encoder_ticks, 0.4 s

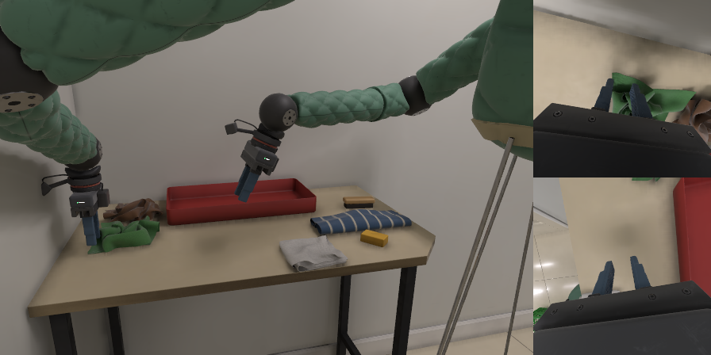R joints 59 19 -88 107 48 -68 22, 625 197 134, 20 37 -91, 92 -39 4, 30. L joints 61 52 -85 75 76 -68 87, 833 486 36, 0 0 -100, 88 -47 0, 30. Torso joints 865. Base. Camera -55 697 417, 73 -62 -28, -65 -76 0
2718,2262,1043,3263,2590,1278,2301,30,2743,2638,1085,2905,2917,1269,3042,30,865,0,0,2048

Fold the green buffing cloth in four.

2718,2262,1043,3263,2590,1278,2301,30,2737,2633,1086,2891,2917,1276,3034,27,865,0,0,2048
